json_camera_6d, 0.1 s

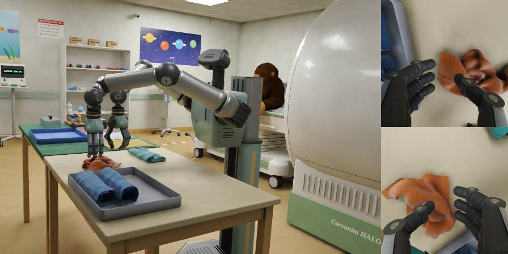R -344 88 1569, -5 99 14, 99 7 -15, 31, tips 0 -25 145, 23 23 147, 0 23 146, -23 23 146. L -411 106 1420, -4 99 15, -45 -15 88, 30, tips 0 25 145, 23 -23 147, 0 -23 147, -23 -23 146. Base. Camera 1233, 5 -99 -15
{"right": {"position": [-0.344, 0.088, 1.569], "rotation": [0.164, -0.132, 0.978, 0.985, 0.074, -0.155], "gripper": 0.031, "thumb": [0.000, -0.025, 0.145], "index": [0.023, 0.023, 0.147], "middle": [0.000, 0.023, 0.146], "ring": [-0.023, 0.023, 0.146]}, "left": {"position": [-0.411, 0.106, 1.420], "rotation": [-0.890, 0.030, -0.455, -0.454, -0.151, 0.878], "gripper": 0.030, "thumb": [0.000, 0.025, 0.145], "index": [0.023, -0.023, 0.147], "middle": [0.000, -0.023, 0.147], "ring": [-0.023, -0.023, 0.146]}, "base": [0.000, 0.000, 0.000]}

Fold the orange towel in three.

{"right": {"position": [-0.343, 0.098, 1.573], "rotation": [0.163, -0.132, 0.978, 0.985, 0.074, -0.154], "gripper": 0.031, "thumb": [0.000, -0.026, 0.144], "index": [0.023, 0.023, 0.147], "middle": [0.000, 0.024, 0.147], "ring": [-0.023, 0.023, 0.146]}, "left": {"position": [-0.410, 0.118, 1.422], "rotation": [-0.902, 0.027, -0.432, -0.431, -0.151, 0.890], "gripper": 0.031, "thumb": [0.000, 0.025, 0.145], "index": [0.023, -0.023, 0.147], "middle": [0.000, -0.024, 0.147], "ring": [-0.023, -0.023, 0.146]}, "base": [0.000, 0.000, 0.000]}
